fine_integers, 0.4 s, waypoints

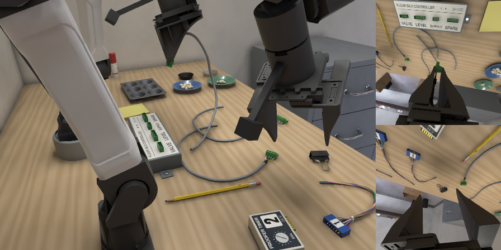R 337 -316 878, 44 11 -89, -59 78 -19, 75. L 228 8 944, 21 -16 -96, 15 98 -13, 14. Camera 59 -631 1103, 27 85 -45, 94 -33 -5
33718,-31558,87843,-8997,25165,-637,7500,22796,784,94443,1961,28991,-2160,1378

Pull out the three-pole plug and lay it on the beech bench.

33718,-31552,87843,-9000,25164,-637,7500,24677,4003,94617,-8397,28746,-2951,378
